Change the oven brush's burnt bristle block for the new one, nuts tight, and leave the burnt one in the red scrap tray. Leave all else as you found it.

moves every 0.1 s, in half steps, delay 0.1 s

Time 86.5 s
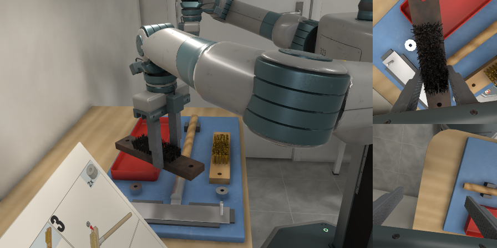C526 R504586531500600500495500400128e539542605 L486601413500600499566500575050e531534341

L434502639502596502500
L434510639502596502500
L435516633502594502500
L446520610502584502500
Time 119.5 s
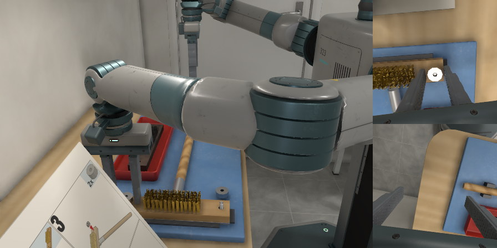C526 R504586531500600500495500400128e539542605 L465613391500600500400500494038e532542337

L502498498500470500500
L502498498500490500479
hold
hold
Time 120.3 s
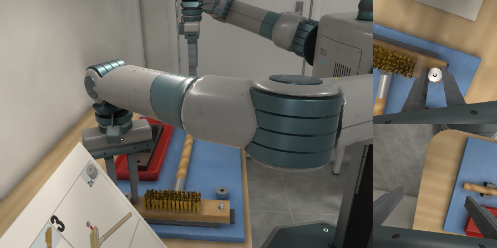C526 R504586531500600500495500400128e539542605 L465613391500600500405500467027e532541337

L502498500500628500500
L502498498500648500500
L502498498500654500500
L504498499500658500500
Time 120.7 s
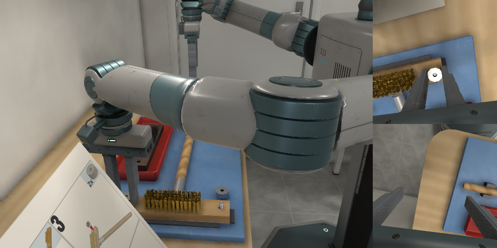C526 R504586531500600500495500400128e539542605 L465613391500600500405500530027e532542337

L504498499500658500500
L504498499500658500500
L504498500500658500500
L504498500500658500500
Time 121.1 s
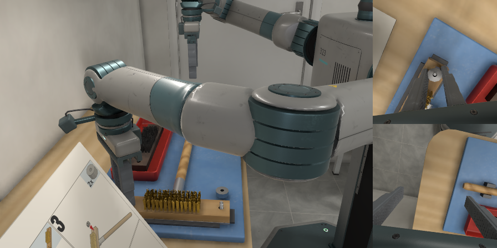C526 R504586531500600500495500400128e539542605 L465613391500600500458500591027e532544337

L504498500500658500500e495506505
L504498499500660500500
L504498499500660500500
L504498499500660500500
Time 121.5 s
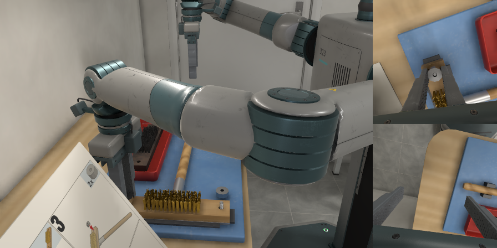C526 R504586531500600500495500400128e539542605 L465613391500600500539500592027e532546337

L502498498500658500500
L502498498500658500500
L502498498500658500500
L502498498500658500500e498508502
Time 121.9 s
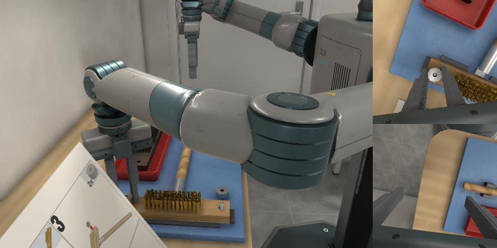C526 R504586531500600500495500400128e539542605 L465613391500600500594500533027e531547337

L502498498500658500500
L502498498500658500500
L502498498500660500500
L502498498500660500500
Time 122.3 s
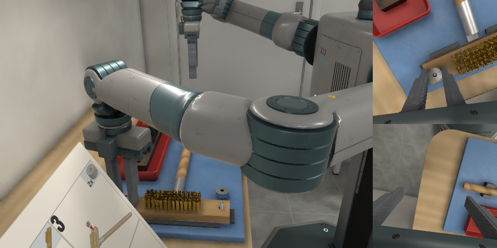C526 R504586531500600500495500400128e539542605 L465613391500600500588500453027e531548337

L502498498500660500500
L502498498500658500500e495504505
L502498498500658500500
L502498498500650500500
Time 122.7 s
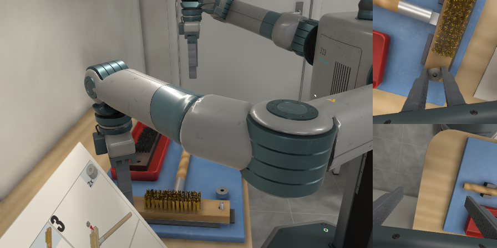C526 R504586531500600500495500400128e539542605 L465613391500600500523500403027e531550337

L502498498500612500500
L502498498500568500500
hold
hold
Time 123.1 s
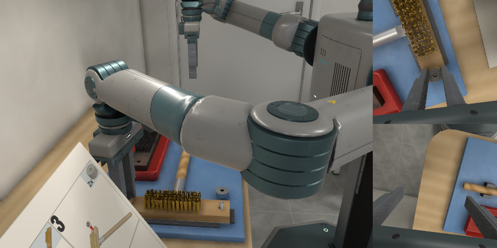C526 R504586531500600500495500400128e539542605 L465613391500600500467500406027e531550337

hold
hold
hold
L502498498500500500511
hold
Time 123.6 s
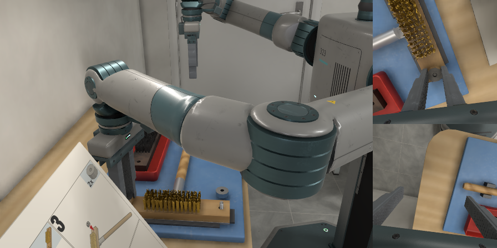C526 R504586531500600500495500400128e539542605 L465613391500600500464500407027e531550337

hold
hold
L502498500500492500500
L502498500500454500500
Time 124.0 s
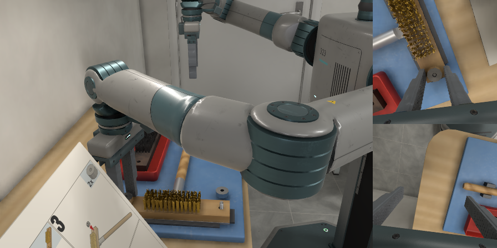C526 R504586531500600500495500400128e539542605 L465613391500600500464500407038e531550337

L502498500500408500500
L502498500500372500500e500494502
L502498498500352500500
L502498498500346500500
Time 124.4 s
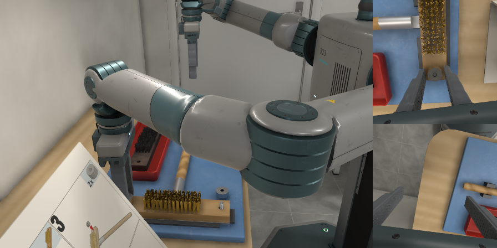C526 R504586531500600500495500400128e539542605 L465613391500600500509500400038e531550337

L502500498500342500500
L502498500500342500500
L502498500500342502500e502492500
L504498500500342502500
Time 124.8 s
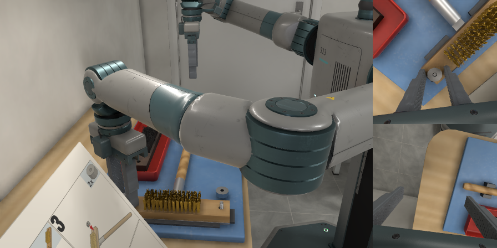C526 R504586531500600500495500400128e539542605 L465614391501600499579499439038e531549337

L504498499500342502500
L504498499500342500500
L502498498502342500500
L500498498502340500500
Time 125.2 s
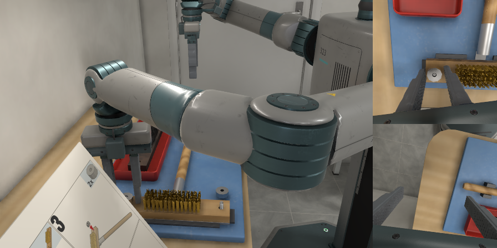C526 R504586531500600500495500400128e539542605 L465613391500600499598500518038e531548337

L502498500500340500500e500488504
L502498500500342500500
L502498500500342500500
L502498498500342500500
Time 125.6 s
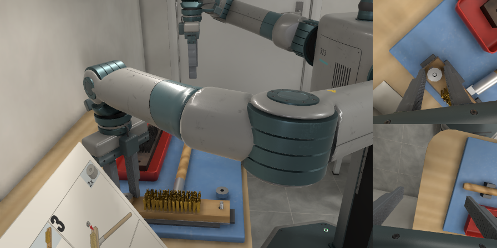C526 R504586531500600500495500400128e539542605 L465613391501600500553500585038e531546337

L502498498500342500500
L502498498500342500500
L502498498500342500500
L502498500500342500500
